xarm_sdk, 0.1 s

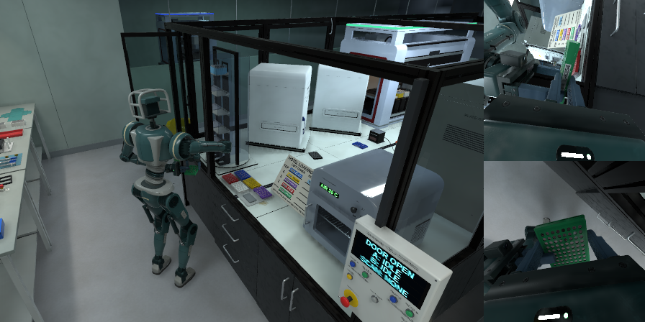R 305 -76 106, -1 0 -100, 31 -95 0, 83. L 271 -49 98, 30 -95 1, 1 -1 -100, 13. Base. Camera -1261 -1384 1254, 77 43 -48, 49 -87 0
right.set_servo_cartesian([305.5, -75.6, 105.8, -179.9, 0.3, 18.2])
right.set_gripper_position(643)
left.set_servo_cartesian([270.7, -48.8, 98.0, -89.3, 0.2, -162.7])
left.set_gripper_position(103)
base.move(0.0, 0.0, 0.0)

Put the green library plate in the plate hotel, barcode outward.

right.set_servo_cartesian([305.5, -75.6, 106.1, -179.9, 0.4, 18.2])
right.set_gripper_position(728)
left.set_servo_cartesian([270.5, -48.7, 98.0, -89.3, 0.3, -162.7])
left.set_gripper_position(52)
base.move(-0.1, 0.2, 0.0)
